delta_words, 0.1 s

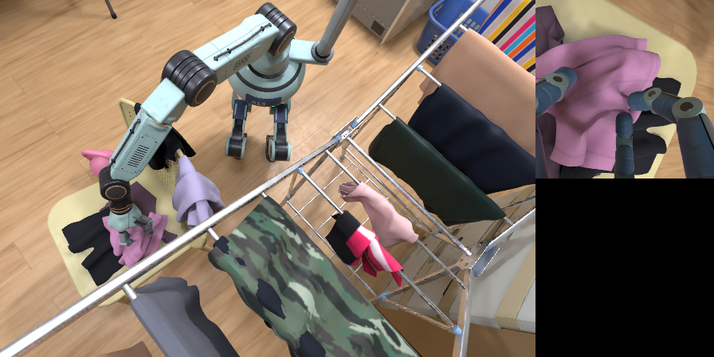R -351 996 135, -6 89 -46, -85 -28 -44, 43, tips 0 -60 148, 11 6 142, -14 7 142. Camera 1552, 10 94 34, 99 -10 0

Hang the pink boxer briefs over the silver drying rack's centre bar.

R right 0 open 26t500510498i522513504m481512504
